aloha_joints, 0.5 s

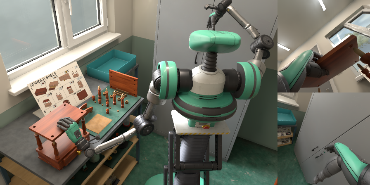R joints 113 37 -74 79 -103 94 -140, 556 -168 571, 0 0 -100, 100 0 0, 96, tips 15 -12 123, 21 106 124, 4 106 125, -13 107 122, -28 104 102. L joints -2 12 117 71 131 -72 -117, -26 746 249, 56 83 2, -2 4 -100, 9, tips 16 -30 128, 25 -54 124, 4 -54 124, -12 -54 121, -27 -53 108. Torso joints 365. Base. Camera -993 400 1112, 82 -5 -57, -4 -100 3
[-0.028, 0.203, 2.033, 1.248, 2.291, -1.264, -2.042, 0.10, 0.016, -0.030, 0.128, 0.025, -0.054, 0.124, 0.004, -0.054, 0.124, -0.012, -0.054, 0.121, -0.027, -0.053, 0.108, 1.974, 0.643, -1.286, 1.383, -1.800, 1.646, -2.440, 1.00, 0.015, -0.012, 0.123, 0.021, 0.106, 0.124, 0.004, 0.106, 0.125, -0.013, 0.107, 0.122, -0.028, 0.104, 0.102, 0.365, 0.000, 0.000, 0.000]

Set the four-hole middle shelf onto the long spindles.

[-0.029, 0.213, 2.041, 1.198, 2.296, -1.296, -2.071, 0.00, 0.015, -0.050, 0.123, 0.023, -0.046, 0.120, 0.005, -0.049, 0.120, -0.012, -0.052, 0.120, -0.027, -0.053, 0.109, 1.973, 0.645, -1.286, 1.383, -1.799, 1.645, -2.441, 1.00, 0.015, -0.012, 0.123, 0.021, 0.106, 0.124, 0.004, 0.106, 0.125, -0.013, 0.107, 0.122, -0.028, 0.104, 0.102, 0.366, 0.000, 0.000, 0.000]
